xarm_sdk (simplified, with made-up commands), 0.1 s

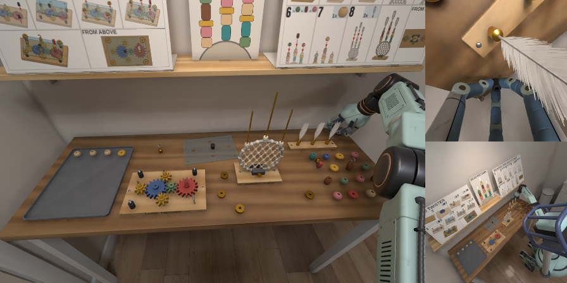R 690 -338 43, 43 8 -90, 84 32 43, 10, tips 0 -13 146, 12 7 146, -10 5 146. Base. Head -3 42. Camera 105 206 518, 74 -4 -67, -5 -100 0
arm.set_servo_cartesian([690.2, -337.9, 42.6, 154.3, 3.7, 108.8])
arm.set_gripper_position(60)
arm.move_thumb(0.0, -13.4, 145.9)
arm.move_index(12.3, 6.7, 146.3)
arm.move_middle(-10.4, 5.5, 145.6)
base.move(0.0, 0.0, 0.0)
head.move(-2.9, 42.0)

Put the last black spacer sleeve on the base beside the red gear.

arm.set_servo_cartesian([687.1, -339.7, 43.7, 154.3, 3.7, 108.8])
arm.set_gripper_position(0)
arm.move_thumb(0.0, -3.5, 140.9)
arm.move_index(-1.7, -1.3, 138.3)
arm.move_middle(0.6, 0.5, 139.6)
base.move(0.0, 0.2, 0.0)
